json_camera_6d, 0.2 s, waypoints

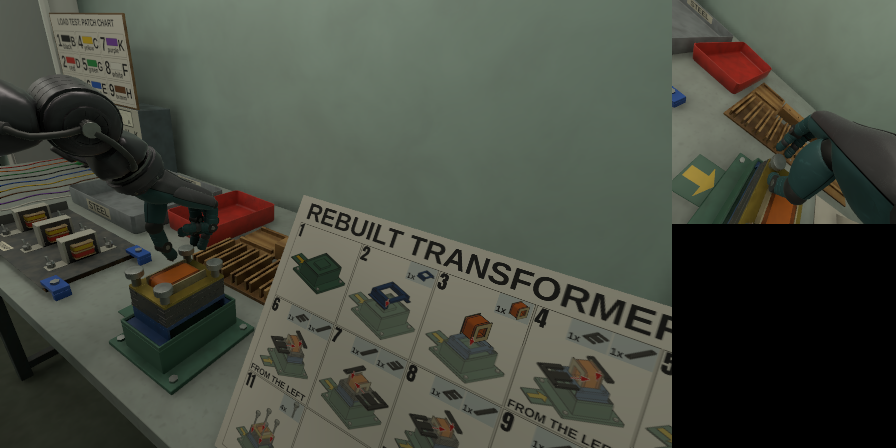R -230 33 518, -7 91 42, 53 -32 79, 30, tips 15 25 122, 24 70 123, 6 70 123, -9 31 78, -18 32 70. Base. Camera 402, 8 -90 -42
{"arm": {"position": [-0.230, 0.033, 0.518], "rotation": [-0.846, -0.277, 0.456, 0.528, -0.319, 0.787], "gripper": 0.030, "thumb": [0.015, 0.025, 0.122], "index": [0.024, 0.070, 0.123], "middle": [0.006, 0.070, 0.123], "ring": [-0.009, 0.031, 0.078], "little": [-0.018, 0.032, 0.070]}, "base": [0.000, 0.000, 0.000]}

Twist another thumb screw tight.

{"arm": {"position": [-0.230, 0.035, 0.519], "rotation": [-0.844, -0.283, 0.456, 0.531, -0.319, 0.785], "gripper": 0.030, "thumb": [0.015, 0.025, 0.122], "index": [0.024, 0.070, 0.123], "middle": [0.006, 0.070, 0.123], "ring": [-0.009, 0.031, 0.078], "little": [-0.018, 0.033, 0.071]}, "base": [0.000, 0.000, 0.000]}
